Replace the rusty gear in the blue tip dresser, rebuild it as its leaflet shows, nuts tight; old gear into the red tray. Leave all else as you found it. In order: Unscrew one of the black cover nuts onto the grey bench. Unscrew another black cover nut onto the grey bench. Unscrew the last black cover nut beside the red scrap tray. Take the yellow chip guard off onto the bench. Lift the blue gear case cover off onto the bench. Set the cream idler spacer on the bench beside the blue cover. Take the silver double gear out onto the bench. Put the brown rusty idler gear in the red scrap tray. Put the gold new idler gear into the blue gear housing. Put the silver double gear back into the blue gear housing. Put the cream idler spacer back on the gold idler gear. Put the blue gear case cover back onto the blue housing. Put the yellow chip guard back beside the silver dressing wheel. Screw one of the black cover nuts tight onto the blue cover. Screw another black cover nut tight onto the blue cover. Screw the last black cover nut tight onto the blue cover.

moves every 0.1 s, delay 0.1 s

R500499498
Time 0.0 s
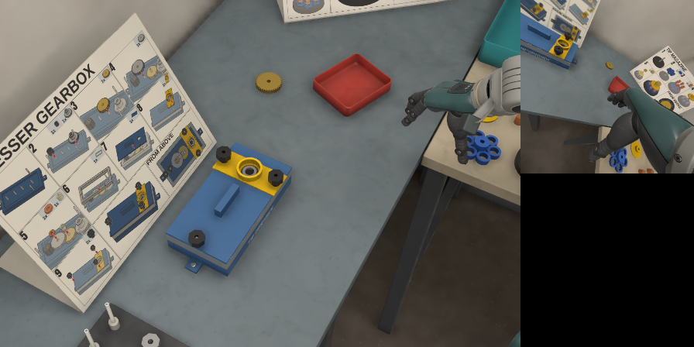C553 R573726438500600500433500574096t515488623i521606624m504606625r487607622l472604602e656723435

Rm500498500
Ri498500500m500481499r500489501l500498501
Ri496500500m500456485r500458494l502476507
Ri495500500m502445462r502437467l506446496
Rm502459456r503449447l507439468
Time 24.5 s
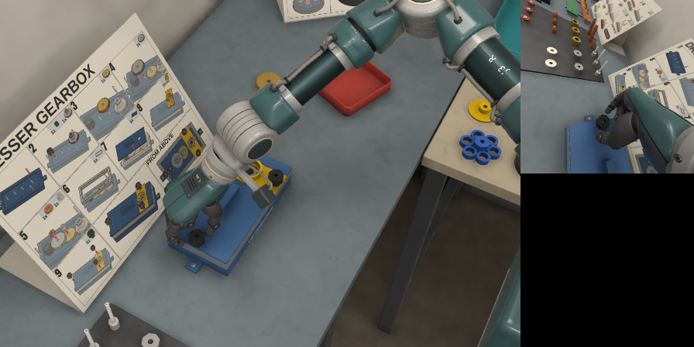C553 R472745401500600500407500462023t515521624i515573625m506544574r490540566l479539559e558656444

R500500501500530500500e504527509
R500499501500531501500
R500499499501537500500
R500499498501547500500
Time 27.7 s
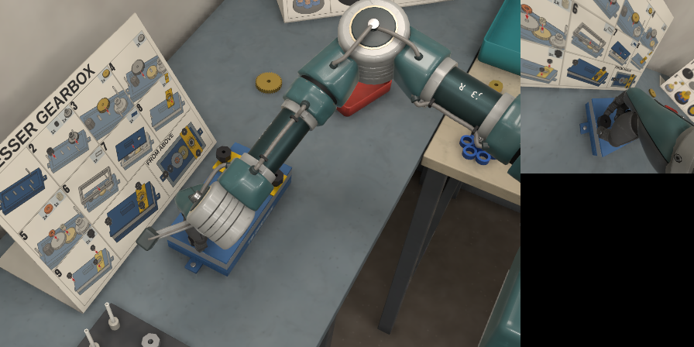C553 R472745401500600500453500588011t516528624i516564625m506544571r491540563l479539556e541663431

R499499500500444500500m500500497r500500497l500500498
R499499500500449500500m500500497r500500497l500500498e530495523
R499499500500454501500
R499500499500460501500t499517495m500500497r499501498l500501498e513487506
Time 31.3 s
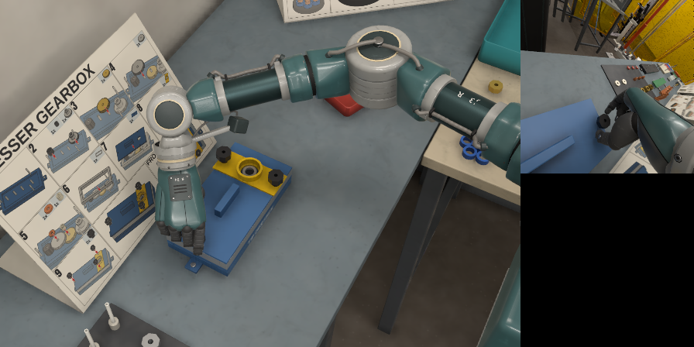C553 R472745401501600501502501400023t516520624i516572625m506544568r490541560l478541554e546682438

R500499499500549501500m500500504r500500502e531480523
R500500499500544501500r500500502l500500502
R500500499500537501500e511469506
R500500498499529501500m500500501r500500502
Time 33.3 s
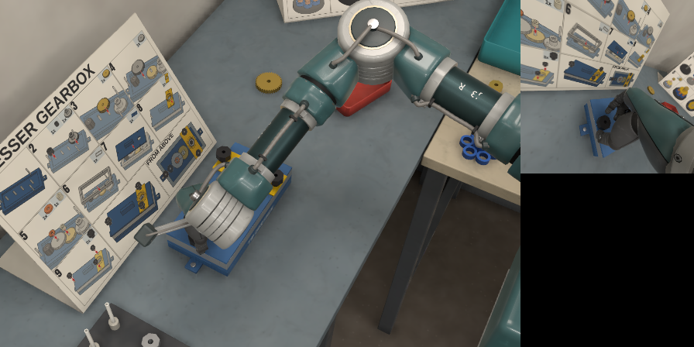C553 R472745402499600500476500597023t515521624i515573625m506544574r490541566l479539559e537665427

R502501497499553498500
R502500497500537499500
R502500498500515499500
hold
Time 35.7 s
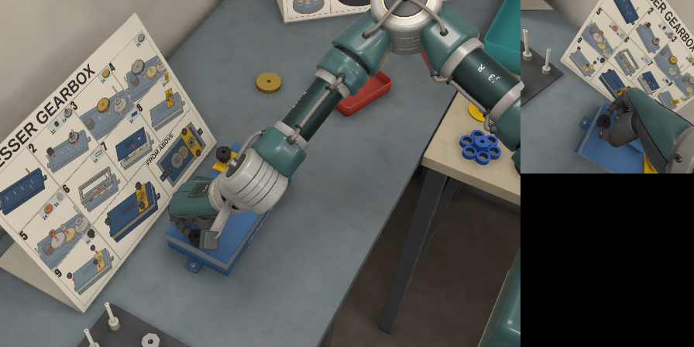C553 R472745401501600500407501536012t516527624i515564625m507544567r490541559l479540553e552660441

R500500498499462500500e508483501
R500499498499468499500
R500499499499474500500m500501498r499501499l500501499
R500499499500477501500e505513507
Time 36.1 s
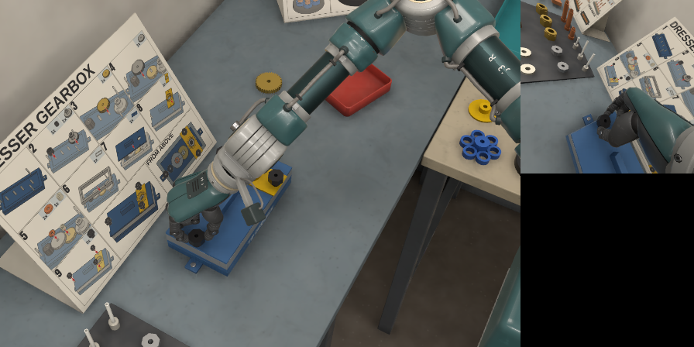C553 R472745401501600500402501480012t516527624i515564625m507544564r490541557l478541551e557654443

R500499499500477500500e509533514
R500499498500475500500e510545515
R500499498500471500500e507554511
R501499499500467500500
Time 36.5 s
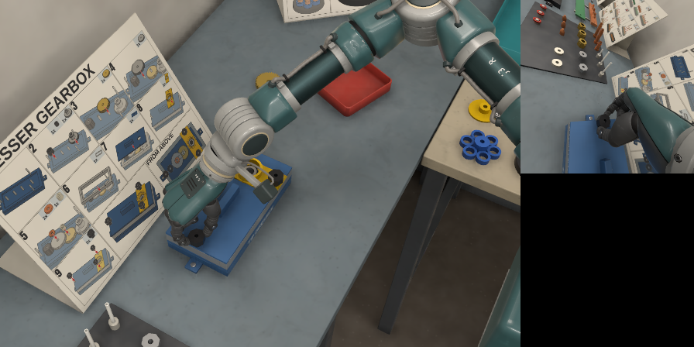C553 R472745401501600500415501448012t516527624i515564625m507545562r490542556l478542551e560664447

R501499499499463501500e494542496
R501499498500456501500t498512497i502486496r500501499
R501499498500450500500
R501499498500447500500e461510469
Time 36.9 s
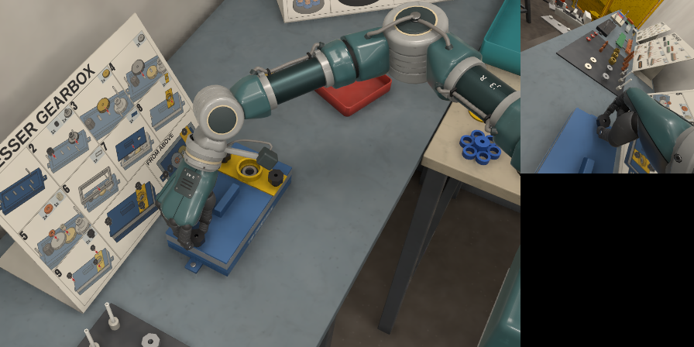C553 R472745401500600500454500411012t516528624i515565626m507545562r490542556l478542551e557682446

R501499498500445500500
R501499498501444500500
R501499498501447500500
R501497498501465500500e472495465
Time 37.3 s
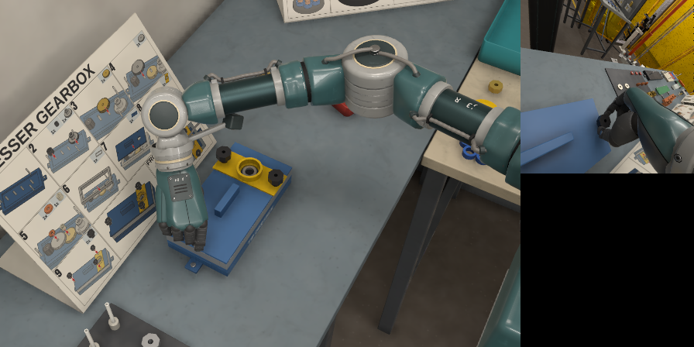C553 R472745401500600499531499405012t515528624i515564626m507545562r490543556l478542550e540685431

R501495499501486500500
hold
hold
hold
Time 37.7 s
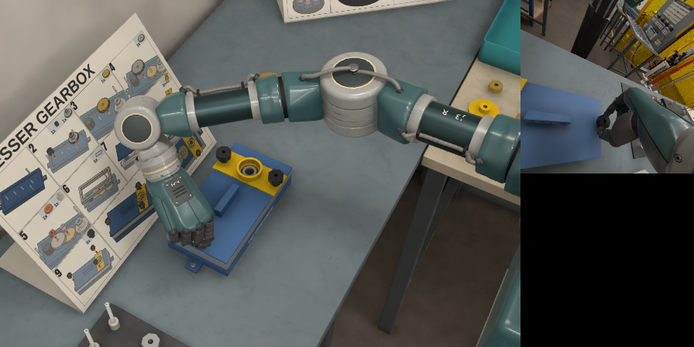C553 R472744401500600499559499419012t515527624i515564626m507545562r490543556l478542550e534684423

R501499498500500500500
hold
hold
hold
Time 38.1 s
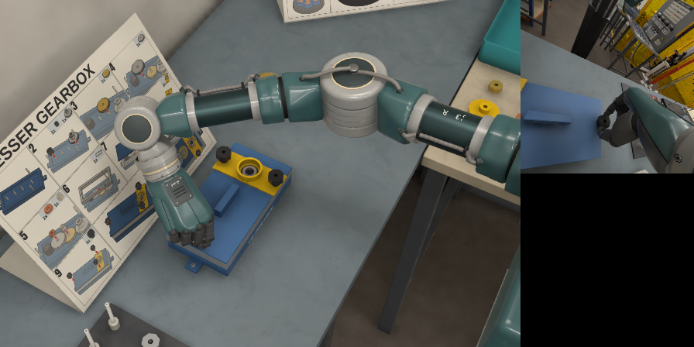C553 R472744401500600499559499419012t515527624i515564626m507545562r490543556l478542550e534684423

R501499498
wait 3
Rt500513496i502487496
R501498499500501500500t500507498i501493498
R501497499501502500500t500500501i500499500
R501496499501508500500t500499500i500501500
R501496499501516500500t500499500i500502500
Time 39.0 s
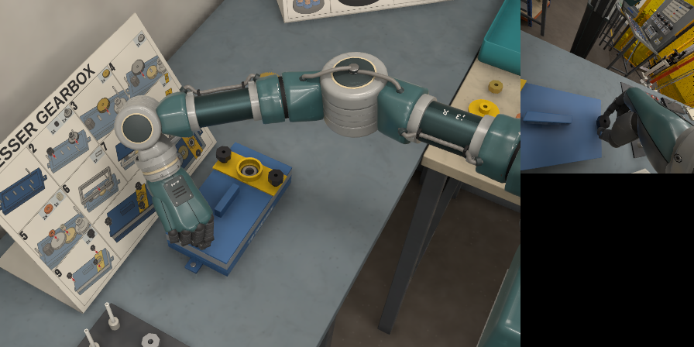C553 R472744401500600499558499418013t515526625i515564626m507545562r490543556l478542550e534684424

R501499500501529500500t500498499
R500501500500544500500t500497500i500502500e533502536
R500501500500555500500t500494500i500508500m500499504r500499504l500499503
R501500500500558500500t500496500i500508499m500498507e545496539
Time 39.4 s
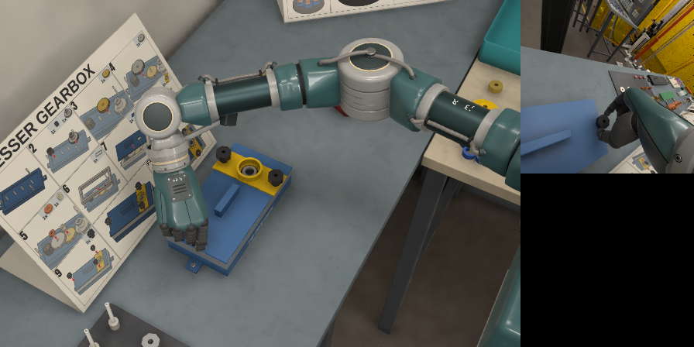C553 R472744401500600501520501402017t515524624i515567626m507545562r490543556l478542550e543685434

R501500499500555501500t500498500i500505500m500498508r500498507l501498506
R500499498500548501500i500501500m499499507r500500504l500499503e528481521
R500500498499543501500i500499500m499501505r500501503l501498503e519472514
R500500498500538501500r500500502l501499503
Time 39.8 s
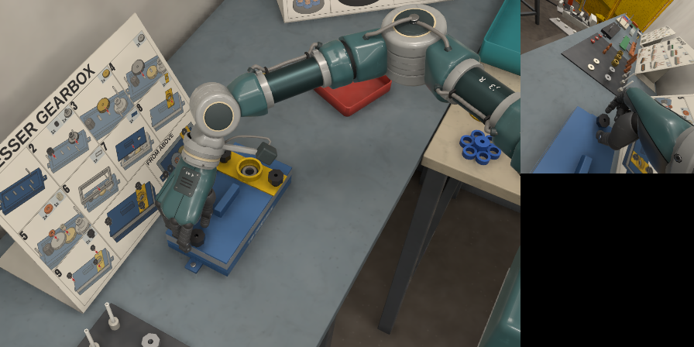C553 R472744402501600501444501417023t515520624i515574626m507543571r490541562l478540556e559680447

R501501499500532500500r500500502
R500500499500529500500m500500501
R501500499500529500500r500499501l500500501e499485498
R501500498500531500500r500499501e501504501
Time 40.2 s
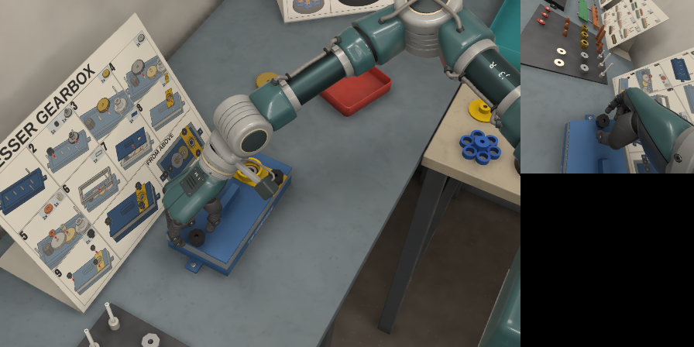C553 R472744402501600500411501454023t515520625i515574625m506544573r490542564l479539559e562667449

R501500499500535500500e503527504
R500500500500538501500r500499501
R500500501501542501500
R500500499501550500500
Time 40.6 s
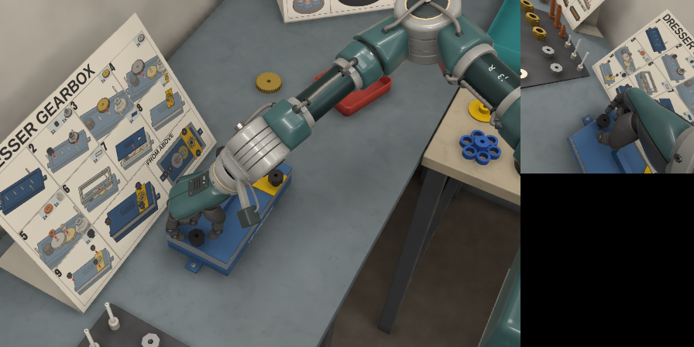C553 R473744402501600499400501502023t515520625i515574625m506543574r490540566l479539559e562673449

R500500498500557500500e470534478
R501500498500559500500e465529472
R502502499500548499500e468510473
R501499498502525499500
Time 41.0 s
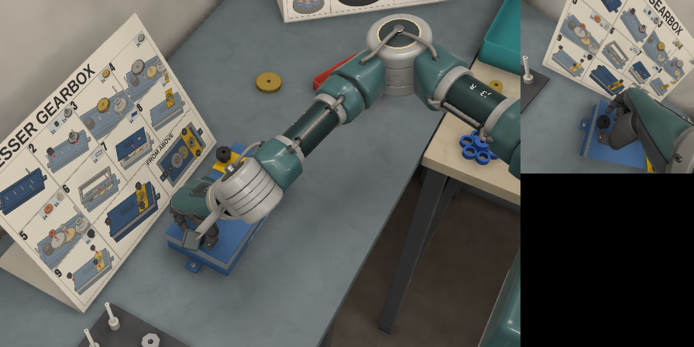C553 R472745402499600498430501572023t515520625i515574625m506543574r490540566l479539559e550683441

hold
hold
R501500499500500500500
hold
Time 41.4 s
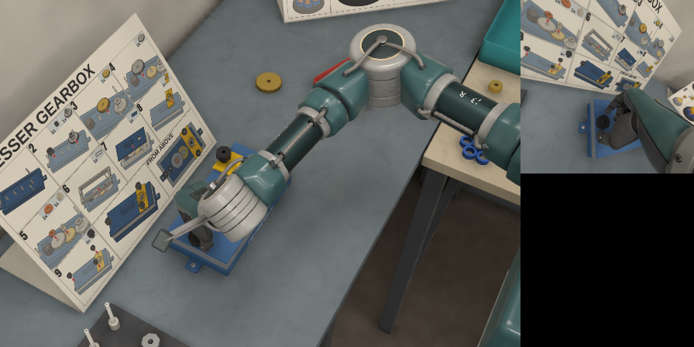C553 R473744402500600500448500585023t515520625i515574625m506543574r490540566l479539559e546683437

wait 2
Rt500503500i500498500
R500500498t500505500i500495500
Rt500505500
R500500498500499500500t500505500i500495500
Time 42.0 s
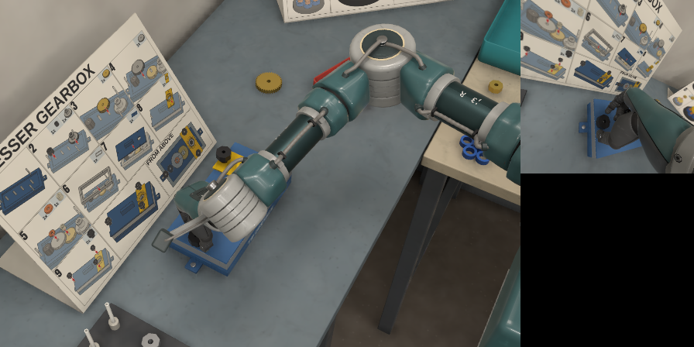C553 R472744401500600500448500585020t515523625i515572625m506543574r490540566l479539559e545683437

R500499499500497500500t500505500i500495500
R501499499500494500500t501500500i500495500
R501499499500489500500t500499500i500495500
R500500499500481500500i500495500
